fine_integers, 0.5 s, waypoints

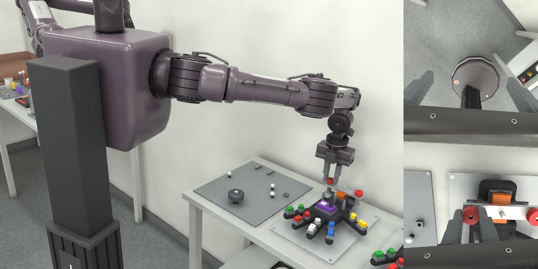R 498 -507 94, 0 0 -100, -15 -99 0, 23. L 423 287 315, 0 0 -100, 39 -92 0, 110. Base. Camera -679 -684 747, 79 45 -41, 50 -87 1
49794,-50687,9381,31312,-2327,-15,2272,42339,28714,31464,30749,6219,-45,11000,0,0,0

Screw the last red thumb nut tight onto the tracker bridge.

49843,-50703,9173,25638,-18141,79,23,42390,28621,31474,30796,6055,-30,11000,2,-14,-8
